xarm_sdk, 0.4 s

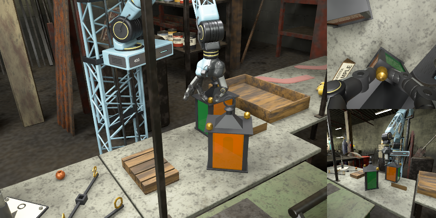R 648 -79 976, 0 0 -100, -97 -25 0, 18, tips 0 -21 175, 30 101 174, 0 19 177, -30 102 173. Base. Camera 1318 -1059 1486, -63 65 -42, 74 67 -6
arm.set_servo_cartesian([648.2, -79.4, 975.6, -179.9, 0.0, -75.5])
arm.set_gripper_position(98)
arm.move_thumb(0.0, -21.5, 175.0)
arm.move_index(30.3, 101.5, 173.6)
arm.move_middle(0.0, 19.3, 177.5)
arm.move_ring(-30.3, 102.4, 172.7)
base.move(0.0, 0.0, 0.0)

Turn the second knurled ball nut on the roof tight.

arm.set_servo_cartesian([648.2, -79.0, 976.3, -180.3, 0.1, -99.7])
arm.set_gripper_position(110)
arm.move_thumb(0.0, -22.5, 175.0)
arm.move_index(30.3, 104.6, 171.4)
arm.move_middle(0.0, 20.5, 177.5)
arm.move_ring(-30.3, 106.5, 170.2)
base.move(-0.1, 0.0, 0.0)
